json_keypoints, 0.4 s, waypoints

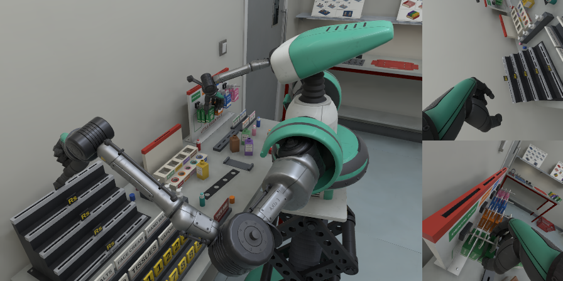R 510 -467 1008, 20 -4 -98, -17 -98 1, 47, tips 15 14 124, 21 76 126, 4 76 126, -12 69 122, -27 71 109. L 537 452 1249, 64 27 -72, -38 92 1, 24, tips 15 -20 124, 15 -74 126, 6 -43 74, -10 -40 66, -21 -39 59. Base. Camera 12 887 1675, 30 -81 -51, -94 -33 -3
{"right": {"points": [485.8, -462.3, 1124.9, 516.2, -434.5, 1007.3, 504.6, -500.5, 1007.8], "thumb": [14.9, 13.7, 124.4], "index": [20.6, 75.8, 125.7], "middle": [3.6, 75.7, 125.8], "ring": [-12.4, 69.2, 121.7], "little": [-27.5, 70.7, 108.9]}, "left": {"points": [459.8, 420.1, 1335.8, 528.3, 472.5, 1249.5, 544.9, 432.1, 1249.2], "thumb": [14.6, -20.0, 124.1], "index": [14.9, -74.1, 125.7], "middle": [6.3, -43.4, 73.8], "ring": [-9.8, -40.2, 66.1], "little": [-21.5, -38.7, 59.3]}, "base": [0.0, 0.0, 0.000]}

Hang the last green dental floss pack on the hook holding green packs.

{"right": {"points": [489.2, -462.6, 1122.2, 518.6, -442.0, 1004.8, 509.6, -493.8, 1005.2], "thumb": [15.0, 24.7, 123.2], "index": [21.2, 69.3, 125.0], "middle": [3.9, 71.3, 125.1], "ring": [-12.4, 69.2, 121.8], "little": [-27.4, 70.6, 108.9]}, "left": {"points": [459.2, 420.1, 1336.1, 527.6, 472.6, 1249.8, 544.4, 431.9, 1249.6], "thumb": [14.7, -19.9, 124.2], "index": [15.3, -73.8, 125.0], "middle": [6.3, -44.1, 73.5], "ring": [-9.9, -40.5, 65.5], "little": [-21.3, -38.6, 59.3]}, "base": [0.1, 0.1, 0.000]}
